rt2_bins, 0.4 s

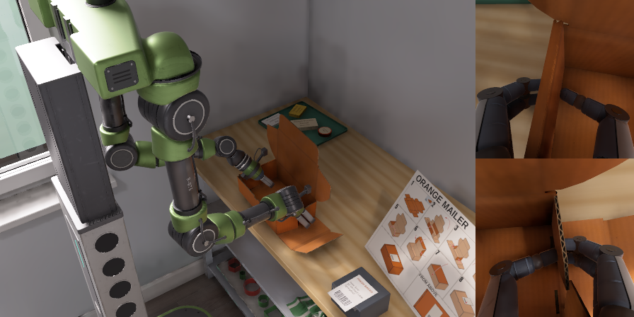R 526 -106 11, 52 -1 -85, 0 -100 1, 0, tips 0 -2 122, 12 10 129, -12 10 131. L 520 122 33, 60 16 -78, 11 -99 -12, 17, tips 0 15 129, 12 -18 131, -12 -19 132. Base. Camera -287 -1188 1296, 37 70 -60, 86 -51 -6

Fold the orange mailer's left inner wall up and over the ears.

0 128 128 128 128 128 128 255 128 128 128 128 128 128 128 128 128 128 128 128 128 128 128 228 128 128 128 128 128 128 128 129 127 128 128 128
